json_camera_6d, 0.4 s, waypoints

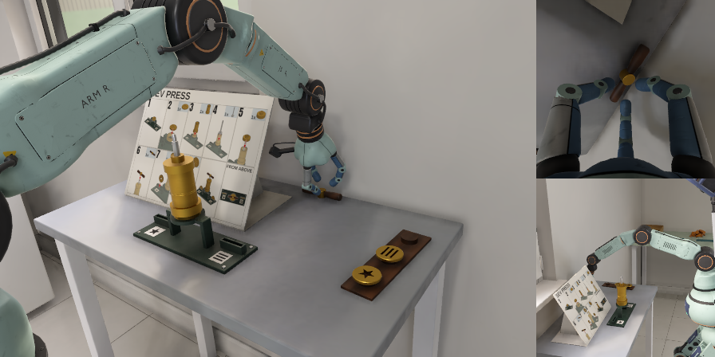R 130 10 1046, 25 71 66, 56 -66 50, 33, tips 0 -26 146, 21 12 145, -20 12 145. Base. Camera 470, -8 -92 -39
{"arm": {"position": [0.130, 0.010, 1.046], "rotation": [-0.792, -0.242, 0.560, 0.558, -0.659, 0.504], "gripper": 0.033, "thumb": [0.000, -0.026, 0.146], "index": [0.021, 0.012, 0.145], "middle": [-0.020, 0.012, 0.145]}, "base": [0.000, 0.000, 0.000]}

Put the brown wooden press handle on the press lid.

{"arm": {"position": [0.128, 0.019, 1.061], "rotation": [-0.785, -0.224, 0.578, 0.563, -0.648, 0.513], "gripper": 0.031, "thumb": [0.000, -0.025, 0.147], "index": [0.023, 0.013, 0.146], "middle": [-0.021, 0.012, 0.147]}, "base": [0.000, 0.000, 0.000]}
